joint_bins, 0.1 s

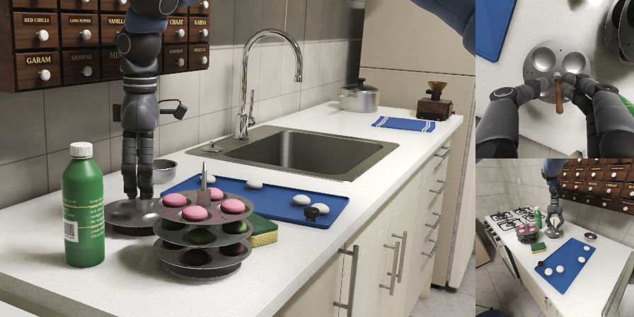R joints -48 139 38 105 -61 24 48, 757 -368 989, -1 0 -100, -13 99 0, 25, tips 0 -24 176, 15 24 178, -15 24 178. Torso joints 640. Camera 501 608 1307, 7 -96 -25, -100 -9 4

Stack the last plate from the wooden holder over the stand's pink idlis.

126 128 128 128 130 126 129 37 128 128 128 128 128 128 128 128 128 128
